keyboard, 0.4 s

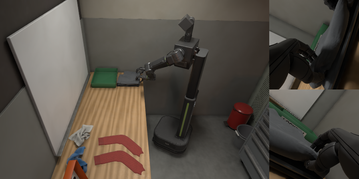R 72 1191 1987, -61 79 -2, -79 -61 9, 29, tips 13 19 104, 17 60 105, 4 60 105, -10 60 102, -24 61 92. L 68 1191 1809, -61 79 -1, 65 50 -57, 33, tips 12 -14 105, 18 -60 105, 3 -60 105, -11 -60 102, -23 -61 92. Base. Camera 1254, 1 59 81, 100 -2 0

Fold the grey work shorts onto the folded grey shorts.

R> x1 L> x33 thumb 3 -28 -10 index 0 17 -4 middle 0 10 -3 ring 0 7 0 little 0 8 0
